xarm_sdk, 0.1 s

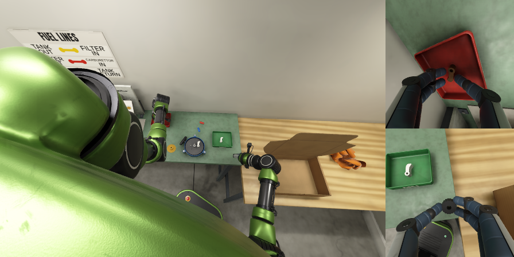R 495 -44 74, 43 18 -88, 46 -89 4, 18, tips 0 -21 145, 12 15 146, -12 14 146. L 448 545 28, 27 25 -93, -96 -1 -29, 15, tips 0 17 145, 12 -15 146, -12 -15 147. Base. Head 33 61. Camera 88 37 954, 40 26 -88, 55 -83 0
right.set_servo_cartesian([494.6, -43.6, 73.8, 177.1, -27.8, 28.6])
right.set_gripper_position(124)
right.move_thumb(0.0, -21.1, 145.2)
right.move_index(11.5, 14.8, 146.0)
right.move_middle(-11.5, 14.0, 145.8)
left.set_servo_cartesian([447.8, 545.0, 28.3, -162.8, 13.9, -85.0])
left.set_gripper_position(102)
left.move_thumb(0.0, 17.3, 144.9)
left.move_index(11.5, -15.0, 146.4)
left.move_middle(-11.5, -14.9, 146.9)
base.move(0.0, 0.0, 0.0)
head.move(33.5, 61.5)

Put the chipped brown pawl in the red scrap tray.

right.set_servo_cartesian([494.3, -43.7, 74.0, 177.2, -27.8, 28.5])
right.set_gripper_position(23)
right.move_thumb(0.0, -10.2, 142.0)
right.move_index(11.5, 4.9, 142.4)
right.move_middle(-11.5, 5.9, 142.8)
left.set_servo_cartesian([448.4, 544.5, 45.2, -162.7, 13.9, -85.0])
left.set_gripper_position(158)
left.move_thumb(0.0, 20.3, 144.9)
left.move_index(11.5, -19.9, 146.4)
left.move_middle(-11.5, -19.9, 146.9)
base.move(0.1, 0.0, 0.0)
